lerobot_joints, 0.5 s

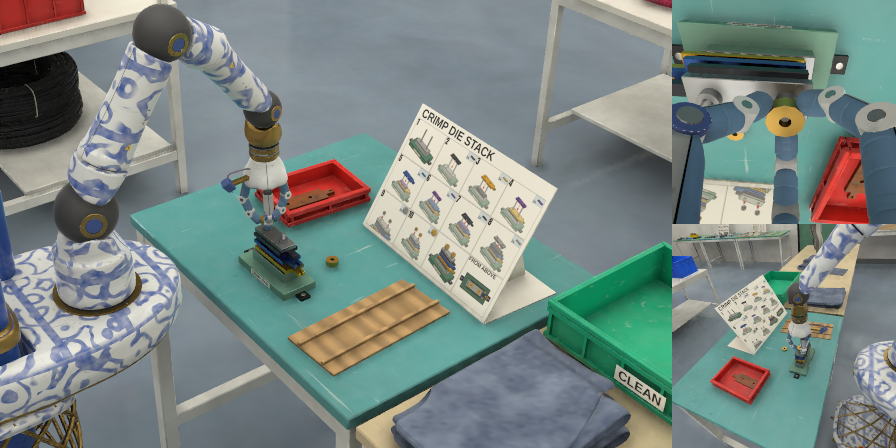R joints 12 23 20 119 -12 39 -47, 452 32 124, 0 0 -100, 45 89 0, 22, tips 0 -18 146, 17 9 145, -17 12 146. Torso joints 547. Base. Camera -522 -1467 1279, 51 66 -55, 80 -60 1
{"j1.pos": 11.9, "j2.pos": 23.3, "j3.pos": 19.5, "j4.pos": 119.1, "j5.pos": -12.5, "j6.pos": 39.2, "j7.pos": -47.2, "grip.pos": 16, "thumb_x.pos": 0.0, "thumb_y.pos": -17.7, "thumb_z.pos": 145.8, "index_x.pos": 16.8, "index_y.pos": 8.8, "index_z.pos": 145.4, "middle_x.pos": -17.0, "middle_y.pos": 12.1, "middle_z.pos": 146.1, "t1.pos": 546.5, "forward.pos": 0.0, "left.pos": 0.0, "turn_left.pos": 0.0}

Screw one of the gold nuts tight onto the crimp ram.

{"j1.pos": -1.1, "j2.pos": 22.2, "j3.pos": 4.0, "j4.pos": 119.0, "j5.pos": -2.4, "j6.pos": 38.4, "j7.pos": 10.8, "grip.pos": 5, "thumb_x.pos": 0.0, "thumb_y.pos": -10.7, "thumb_z.pos": 142.8, "index_x.pos": 5.0, "index_y.pos": 4.7, "index_z.pos": 140.4, "middle_x.pos": -8.8, "middle_y.pos": 2.0, "middle_z.pos": 141.0, "t1.pos": 546.6, "forward.pos": 0.1, "left.pos": 0.1, "turn_left.pos": 0.0}
